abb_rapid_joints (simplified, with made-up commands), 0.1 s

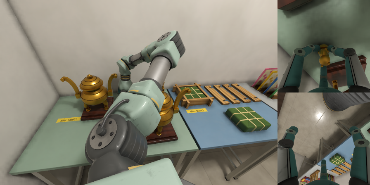R joints 117 16 -86 89 -108 126 122, 451 -32 287, 0 0 -100, 0 100 0, 142, tips 0 -82 147, 71 41 147, -71 41 147. L joints 115 40 103 98 -93 -70 -18, 132 668 27, -6 -4 -100, 3 -100 4, 25, tips 0 21 146, 18 -10 146, -18 -11 146. Torso joints 248. Base. Head 74 37. Camera 50 87 518, 22 77 -60, 96 -28 0
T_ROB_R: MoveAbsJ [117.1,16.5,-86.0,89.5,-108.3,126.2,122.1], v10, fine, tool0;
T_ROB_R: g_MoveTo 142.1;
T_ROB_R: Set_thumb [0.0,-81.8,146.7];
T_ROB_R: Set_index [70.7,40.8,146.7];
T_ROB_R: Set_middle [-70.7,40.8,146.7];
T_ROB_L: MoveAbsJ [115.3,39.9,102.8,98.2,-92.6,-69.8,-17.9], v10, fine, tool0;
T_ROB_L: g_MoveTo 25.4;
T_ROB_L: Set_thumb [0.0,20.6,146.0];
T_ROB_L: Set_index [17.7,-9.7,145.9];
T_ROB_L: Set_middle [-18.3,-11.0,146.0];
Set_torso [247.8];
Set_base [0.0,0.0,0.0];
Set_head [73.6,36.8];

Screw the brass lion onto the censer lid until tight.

T_ROB_R: MoveAbsJ [117.1,16.6,-86.0,89.6,-108.3,126.2,122.1], v10, fine, tool0;
T_ROB_L: MoveAbsJ [120.4,36.5,95.1,98.5,-95.5,-76.0,-13.9], v400, fine, tool0;
T_ROB_L: g_MoveTo 10.8;
T_ROB_L: Set_thumb [0.0,9.6,141.0];
T_ROB_L: Set_index [4.7,-2.7,138.9];
T_ROB_L: Set_middle [-4.3,-2.0,139.0];
Set_base [0.2,-0.1,0.0];
